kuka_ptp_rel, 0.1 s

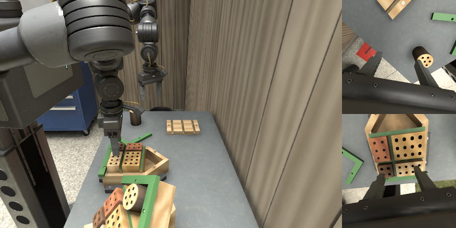R joints 108 6 -112 131 -64 1 17, 352 -77 967, 0 0 -100, 26 -97 0, 67. L joints 112 46 -120 135 -70 2 -50, 390 299 981, 0 0 -100, -72 -70 0, 76. Torso joints 767. Base. Camera 590 -610 1392, -10 87 -48, 99 12 1

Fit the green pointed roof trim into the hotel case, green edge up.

R: PTP_REL {A1 -0.52, A2 -3.22, A3 0.63, A4 -3.92, A5 -0.05, A6 1.25, A7 -5.78}
R: GRIP(36.4)
L: PTP_REL {A1 0.01, A2 -0.24, A3 0.05, A4 0.00, A5 -0.01, A6 0.05, A7 0.23}
